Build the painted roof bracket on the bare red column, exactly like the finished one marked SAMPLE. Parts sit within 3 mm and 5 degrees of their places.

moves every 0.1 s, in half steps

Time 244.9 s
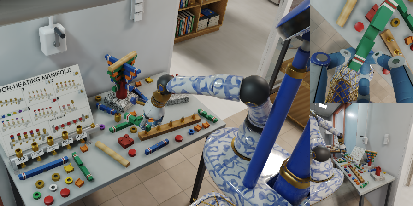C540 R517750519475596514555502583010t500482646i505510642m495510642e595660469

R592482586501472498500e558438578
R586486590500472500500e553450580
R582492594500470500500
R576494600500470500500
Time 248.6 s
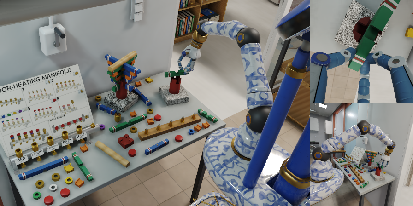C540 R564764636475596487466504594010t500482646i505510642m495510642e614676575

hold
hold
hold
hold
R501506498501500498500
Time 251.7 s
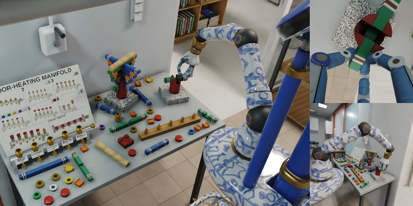C540 R565773635476596488465503594011t500482646i505510643m495510642e613678577

Rt500499500i501501500m499501500
Rt500499500i501501500m499501500
Rt500498500i502501500m499501500
Rt500493499i509502501m492502501
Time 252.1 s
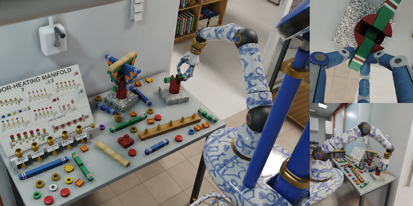C540 R565773635476596488465503594017t500479647i508512643m493512643e613678577

R500502500t500492499i511503502m489503502
Rt500496500i512501503m488501503
Ri512503504m491500503
Ri513502504
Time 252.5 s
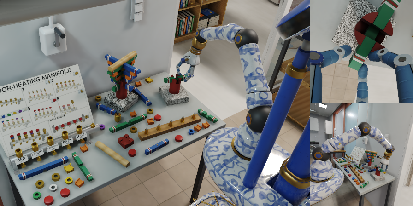C540 R565773636476596488466503594030t500473646i514514644m481513645e614678577

Ri514502504m497500501
Ri515502503
Ri516501503
Ri516501503m499500500
R495496497i517500503
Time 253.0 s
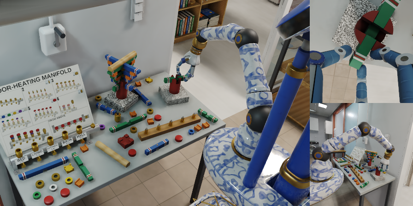C540 R566773636476596488466503594034t500473647i517515645m478513646e614678577

R494480499i517500503
R492460494i517499503
R488440479i515497503
R486438456500496500500t500499500i507496501m498501500
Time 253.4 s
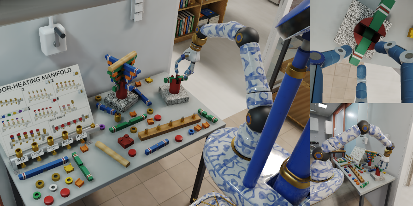C540 R564765634475596488466503594043t500473647i533515648m478513646e613675574

R481454423500494500500i494499499
R476476398500492500500i490500498
R471494384500490500500
R468510381500488500500
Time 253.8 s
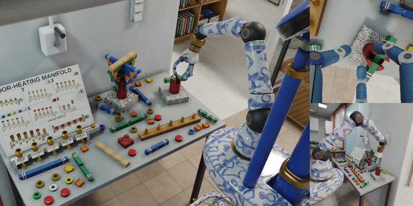C540 R559759615476596488461502592041t500473647i526514647m476514646e614662562

R469522379500488500500
R471528380500488500500i499499500
R472532382500486500500
R471538384500484500500
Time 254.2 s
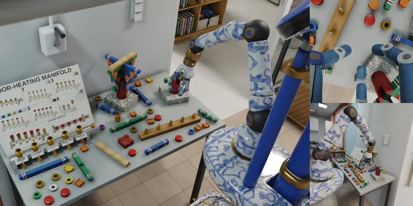C540 R552764590477596486453501588040t500473647i525514647m476514646e612655551

R473542385500486500500
R472544387500486500500
R473548390499486502500
R474552392499488502500
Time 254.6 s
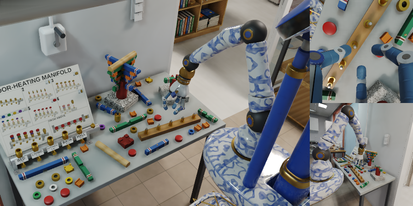C540 R546774566478596485444500583039t500473647i524513647m476514646e607654546

R474556392500490500500
R475558399500492500500
R480558417499492502500
R487550443
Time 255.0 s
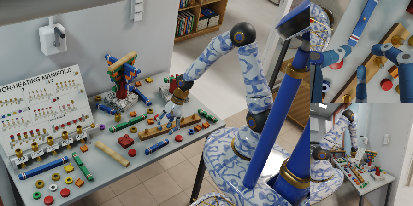C540 R540786545479596483439500579039t500472647i524513647m476514646e597657546

R493536468
R498524486
R499510497500500500500
hold
